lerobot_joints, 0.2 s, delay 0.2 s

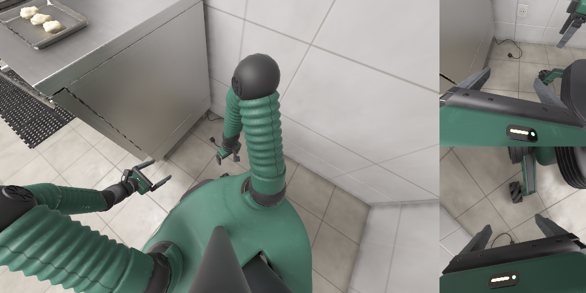R joints 12 31 2 146 -19 3 9, 297 -239 365, 0 0 -100, 0 100 0, 110. L joints 17 40 0 133 87 49 2, 418 99 426, 26 -71 -65, -96 -26 -10, 110. Torso joints 186. Base. Camera 82 -34 1150, 34 -24 -91, -56 -83 0
{"right_j1.pos": 12.1, "right_j2.pos": 30.6, "right_j3.pos": 2.2, "right_j4.pos": 146.3, "right_j5.pos": -19.5, "right_j6.pos": 3.3, "right_j7.pos": 9.2, "right_grip.pos": 100, "left_j1.pos": 16.7, "left_j2.pos": 40.2, "left_j3.pos": -0.2, "left_j4.pos": 132.5, "left_j5.pos": 87.1, "left_j6.pos": 49.4, "left_j7.pos": 1.7, "left_grip.pos": 100, "t1.pos": 185.6, "forward.pos": 0.0, "left.pos": 0.0, "turn_left.pos": 0.0}

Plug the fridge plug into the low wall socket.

{"right_j1.pos": 12.4, "right_j2.pos": 29.7, "right_j3.pos": 2.4, "right_j4.pos": 146.6, "right_j5.pos": -17.5, "right_j6.pos": 4.0, "right_j7.pos": 7.2, "right_grip.pos": 100, "left_j1.pos": 16.7, "left_j2.pos": 39.5, "left_j3.pos": -0.2, "left_j4.pos": 132.9, "left_j5.pos": 86.8, "left_j6.pos": 49.4, "left_j7.pos": 2.2, "left_grip.pos": 100, "t1.pos": 144.1, "forward.pos": 0.0, "left.pos": 0.1, "turn_left.pos": 0.0}
